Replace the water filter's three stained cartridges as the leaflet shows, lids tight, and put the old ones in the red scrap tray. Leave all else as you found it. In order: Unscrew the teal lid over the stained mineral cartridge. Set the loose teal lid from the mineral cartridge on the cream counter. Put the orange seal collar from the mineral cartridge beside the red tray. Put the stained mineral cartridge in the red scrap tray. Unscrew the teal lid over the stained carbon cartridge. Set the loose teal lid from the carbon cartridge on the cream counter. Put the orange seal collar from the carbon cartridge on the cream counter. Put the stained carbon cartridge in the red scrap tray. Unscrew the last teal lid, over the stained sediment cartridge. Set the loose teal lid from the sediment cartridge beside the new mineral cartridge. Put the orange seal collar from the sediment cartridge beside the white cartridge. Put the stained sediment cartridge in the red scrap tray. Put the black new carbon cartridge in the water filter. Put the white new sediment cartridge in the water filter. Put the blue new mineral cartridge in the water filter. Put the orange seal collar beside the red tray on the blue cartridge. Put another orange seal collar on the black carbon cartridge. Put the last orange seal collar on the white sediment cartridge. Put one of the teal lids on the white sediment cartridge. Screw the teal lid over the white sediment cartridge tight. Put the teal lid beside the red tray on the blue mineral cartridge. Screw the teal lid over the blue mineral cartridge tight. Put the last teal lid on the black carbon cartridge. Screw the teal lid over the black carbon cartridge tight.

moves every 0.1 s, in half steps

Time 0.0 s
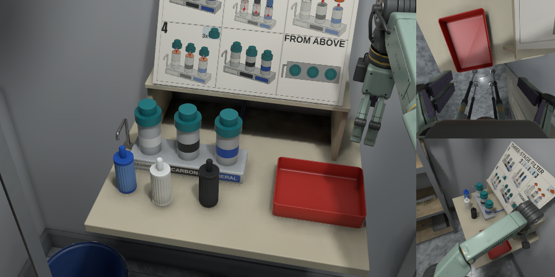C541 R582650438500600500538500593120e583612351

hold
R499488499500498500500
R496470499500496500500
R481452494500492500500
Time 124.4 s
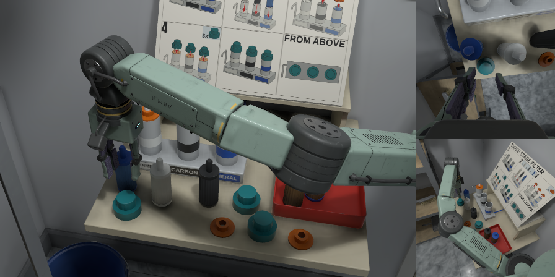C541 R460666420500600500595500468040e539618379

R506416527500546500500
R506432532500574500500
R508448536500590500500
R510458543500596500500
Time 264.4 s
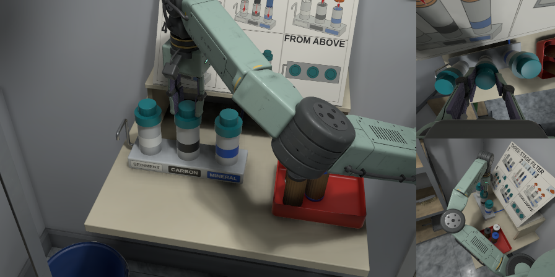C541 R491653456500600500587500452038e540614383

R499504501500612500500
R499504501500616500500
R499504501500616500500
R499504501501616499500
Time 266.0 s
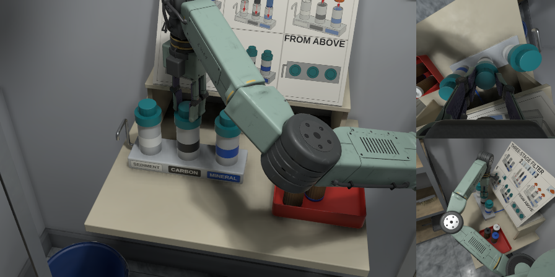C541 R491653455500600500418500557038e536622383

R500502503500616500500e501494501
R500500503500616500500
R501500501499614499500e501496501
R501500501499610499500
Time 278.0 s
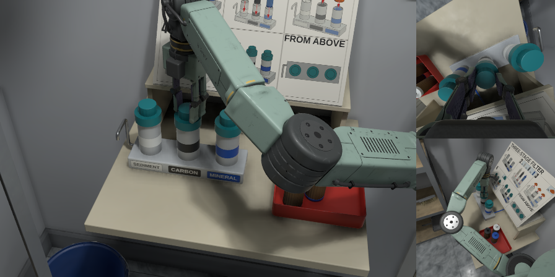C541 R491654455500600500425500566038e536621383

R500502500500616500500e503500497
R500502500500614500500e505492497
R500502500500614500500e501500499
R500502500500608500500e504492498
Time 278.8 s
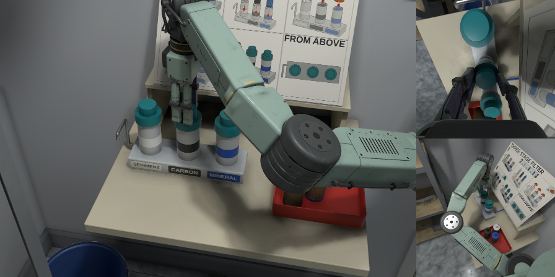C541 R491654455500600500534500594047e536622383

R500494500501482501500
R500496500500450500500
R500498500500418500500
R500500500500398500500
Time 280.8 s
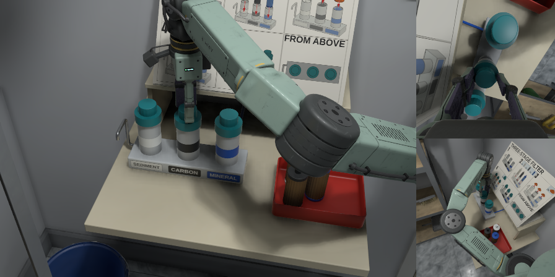C541 R491654455500600500524500403047e541612382

R500500500500386500500
R501500501500384500500e497504500
R500502500500386500500
R499504501500394500500e497506500
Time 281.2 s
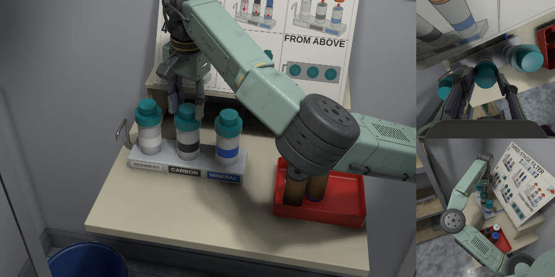C541 R491654455500600500588500453047e541612382

R500502500500404500460e496508499
R501502501500442500460
R501502499500480500460
R500500500500496500460
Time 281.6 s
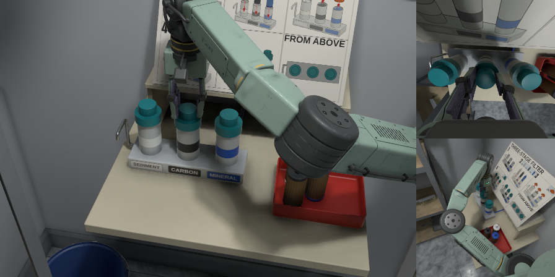C541 R491654455500600500599500486038e541613382

R500500500500500500490
R500500500500502500490
R500500500500502500490
R500500500500500500500
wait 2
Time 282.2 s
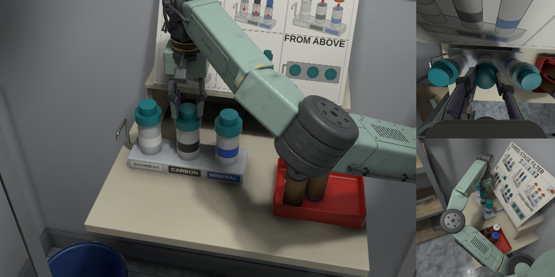C541 R491654455500600500599500486038e541613382

R500500500500540500500
R500500500500582500500
R500500500500606500500
R500500500500612500500
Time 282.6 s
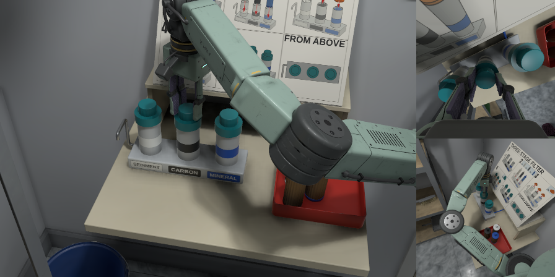C541 R491654455500600500581500441038e539616382

R500500500500612500500
R500500500500614500500
R500500500500616500500
R500500500500614500500e496506502
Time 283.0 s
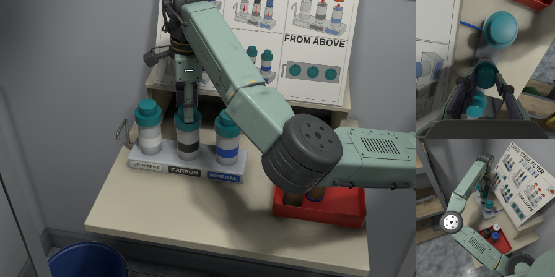C541 R491655455500600500511500401038e537621382

R500500500500616500500
R500500500500616500500e499508499
R500500500500614500500e503496500
R500500500500616500500
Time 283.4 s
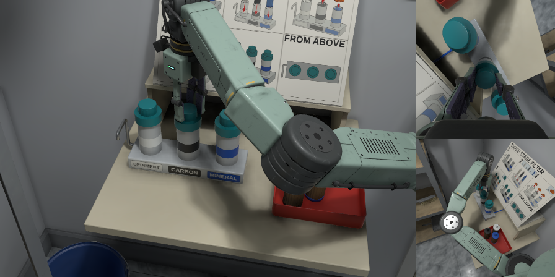C541 R491655455500600500426500432038e537622382

R500500500500616500500e501498499
R500500500500614500500e503494500
R500500500500616500500
R500500500500616500500e500502500
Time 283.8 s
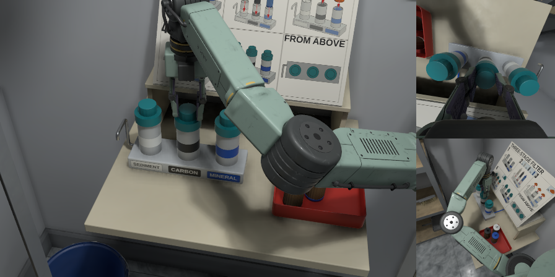C541 R491655455500600500400500498038e536622383

R500500500500616500500e501496499
R500500500500616500500
R500500500500610500500e500500500
R501500499500606500500e504494498
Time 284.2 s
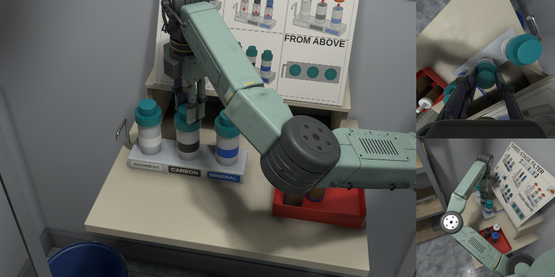C541 R491655455500600500439500580038e536622383

R501500499500598500500
R501500499500588500500e497508500
R500500500500578500500e504490498
R500500500500566500500
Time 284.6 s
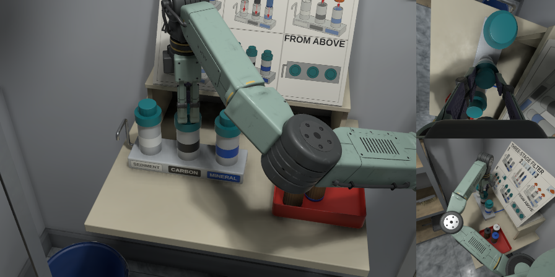C541 R491655455500600500496500600038e537622383

R501500499500556500500
R499500499500546500500
R499500499500530500500
hold
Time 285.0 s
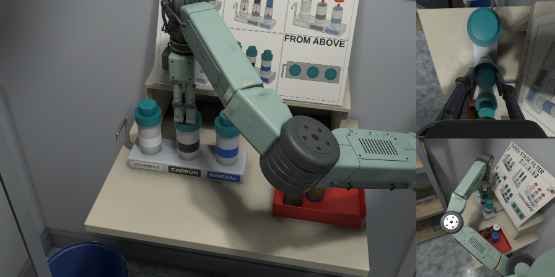C541 R491655455500600500521500598038e536622383

hold
R500500500500502500517
hold
hold
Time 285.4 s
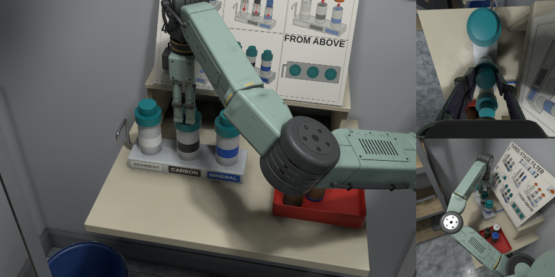C541 R491655455500600500522500598045e536623383

hold
hold
hold
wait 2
R501482499500500500540
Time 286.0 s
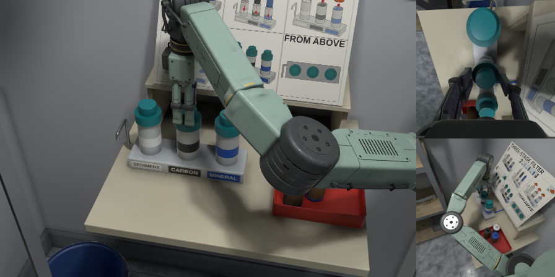C541 R491655455500600500522500597055e536623383

R503464497500502500540
R515460492500506500540
R533466484500508500540
R561468471500510500540e529480459
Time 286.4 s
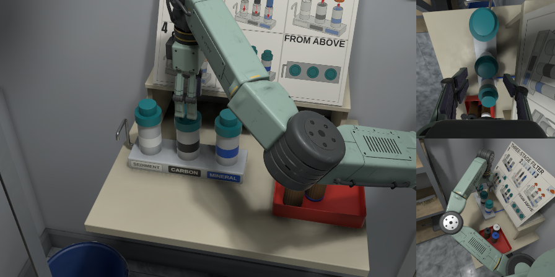C541 R493649454500600500525500597072e538619381

R583468461500512500534
R594468455500514500500
R595470453499514499500
R598472453499514499500e560470438
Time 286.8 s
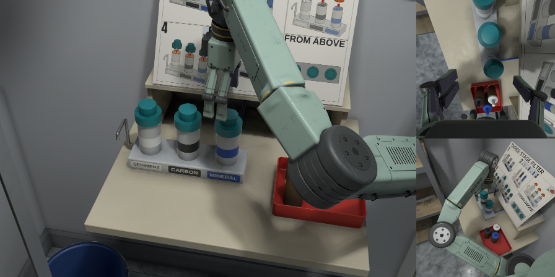C541 R513641445499600500535500594110e546617369

R594474455500512497500e564466442
R580478461500512497500e548482455
R556484472500510497500e528498471
R529494485
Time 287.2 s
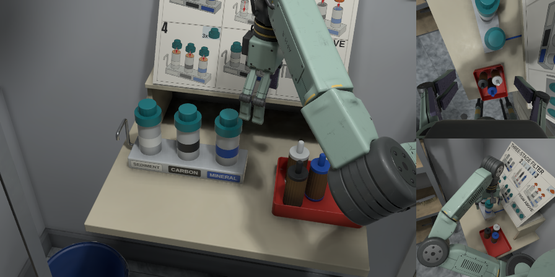C541 R529636437499600500543500590110e557612359

R511498496
hold
hold
hold
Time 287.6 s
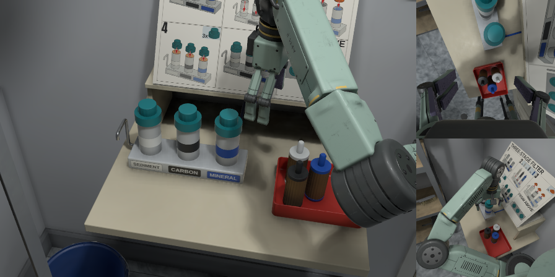C541 R531636436500600500543500590110e557612358

hold
hold
hold
hold
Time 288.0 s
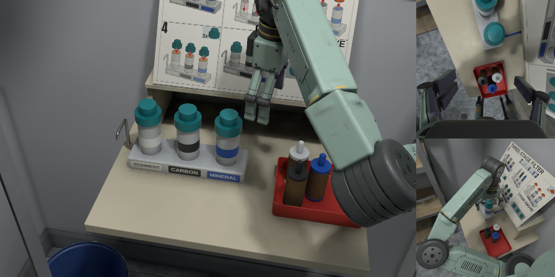C541 R531636436500600500543500590110e557612359

hold
hold
hold
hold
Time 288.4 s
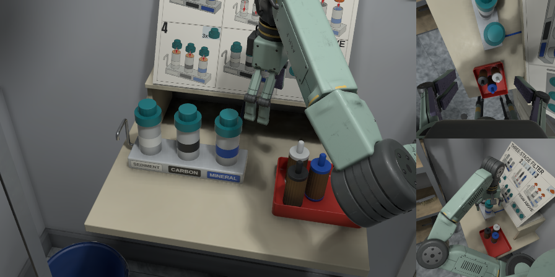C541 R531636436500600500543500590110e557612359

done
